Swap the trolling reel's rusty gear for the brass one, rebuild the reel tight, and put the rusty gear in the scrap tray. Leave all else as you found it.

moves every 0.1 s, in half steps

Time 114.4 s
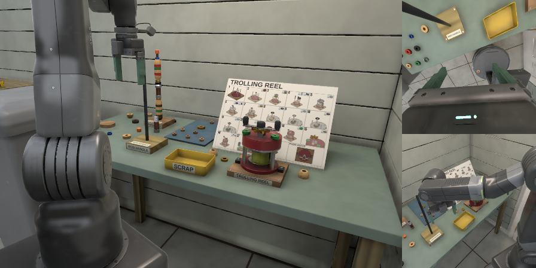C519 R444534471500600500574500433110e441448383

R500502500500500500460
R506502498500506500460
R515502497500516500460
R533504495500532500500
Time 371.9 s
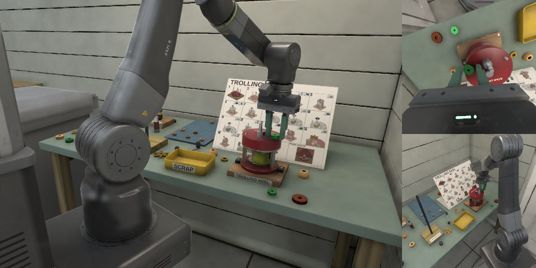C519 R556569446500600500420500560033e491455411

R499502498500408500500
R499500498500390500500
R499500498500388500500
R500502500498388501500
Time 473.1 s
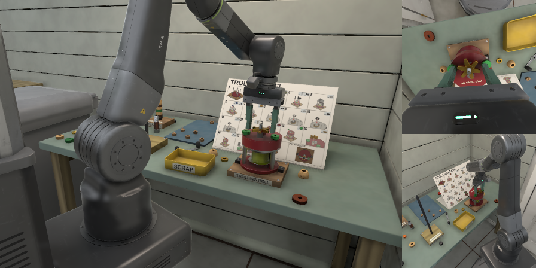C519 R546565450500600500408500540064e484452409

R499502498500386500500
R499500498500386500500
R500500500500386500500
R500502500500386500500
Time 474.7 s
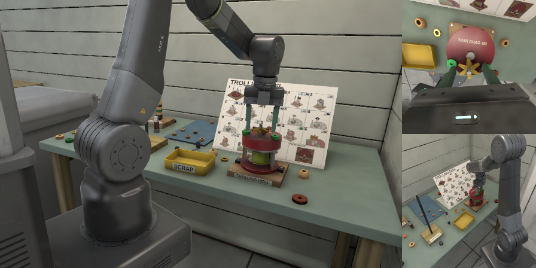C519 R546565450500600500599500490064e484452409

R500502500500386500500
R500502500500386500500
R499500498500386500500
R499502498500384500500
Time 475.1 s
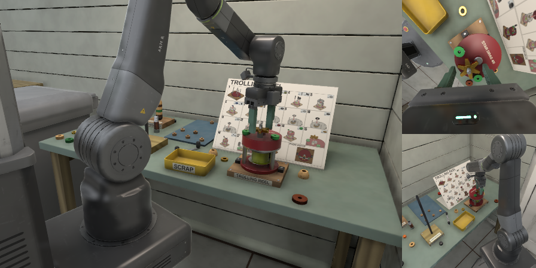C519 R546565450500600500573500569064e484452409

R499502498500384500500
R500502500500394500500
R500500500500432500500
R498502501500470500460
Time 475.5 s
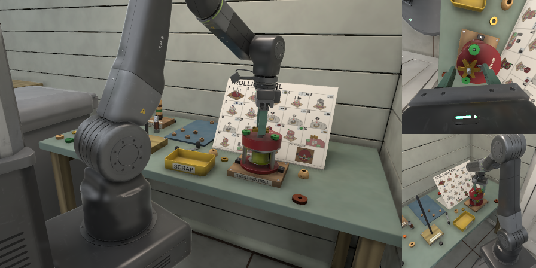C519 R546565450500600500512500599064e484452409

R497502499500488500460
R499502498500502500460
R500502500500542500460
R500502500500584500490
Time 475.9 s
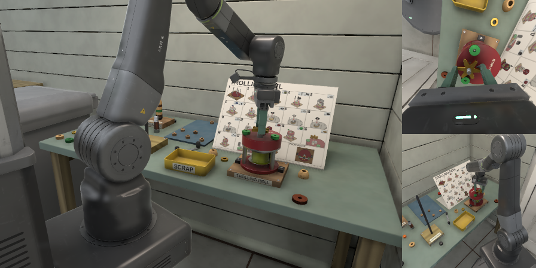C519 R546565450500600500517500599053e484452409

R499502498500604500490
R499502498500608500490
R499502498499608498500
R499502498499600498500
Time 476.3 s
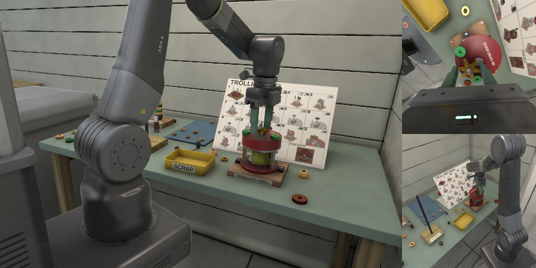C519 R546565450500600500582500557053e484452410

R499502498500562500500
R499502498502522499500
hold
hold
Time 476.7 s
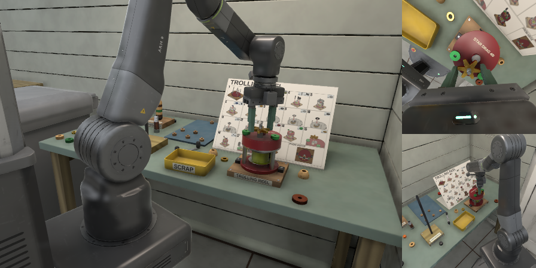C519 R546565450500600500595500532053e484452409

hold
hold
R499502498499542498500
R499502498499586498500
R499502498499602498500
